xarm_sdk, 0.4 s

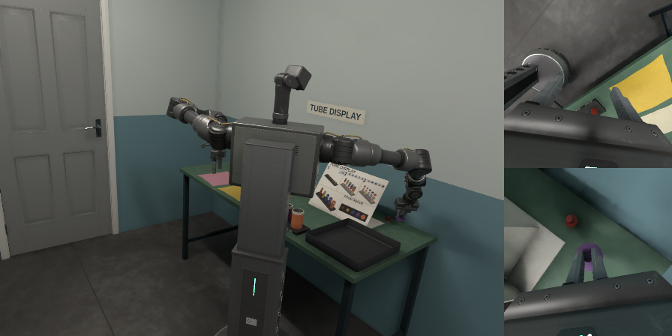R 569 -634 880, 45 8 -89, 18 -98 1, 14. L 431 400 1031, 0 0 -100, 100 1 0, 88. Base. Camera -1347 -240 1636, 93 23 -30, 26 -96 7
right.set_servo_cartesian([569.1, -633.9, 880.3, 179.7, -27.0, 10.3])
right.set_gripper_position(112)
left.set_servo_cartesian([431.1, 400.2, 1031.3, -180.0, 0.1, 90.3])
left.set_gripper_position(683)
base.move(0.0, 0.0, 0.0)

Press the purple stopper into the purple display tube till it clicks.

right.set_servo_cartesian([496.0, -601.3, 914.6, 180.0, -27.0, 10.3])
right.set_gripper_position(62)
left.set_servo_cartesian([430.8, 400.2, 1031.5, -180.0, 0.1, 90.3])
